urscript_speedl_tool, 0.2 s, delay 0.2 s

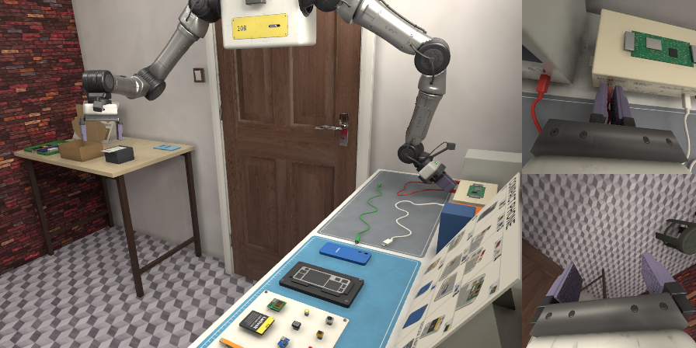R -524 244 1182, -4 99 -17, -86 -12 -50, 94. L 625 472 1201, 65 62 -45, -56 0 -83, 10. Base. Camera 523, -1 32 95, 100 5 0

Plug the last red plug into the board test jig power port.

speedl(in_tool([0.000, 0.000, 0.000, 0.00, 0.00, 0.00]), a=5) # right
rq_move(0) # right
speedl(in_tool([-0.009, 0.001, -0.008, 0.00, 0.00, 0.00]), a=5) # left
rq_move(254) # left
set_base([0.000, 0.000, 0.00])
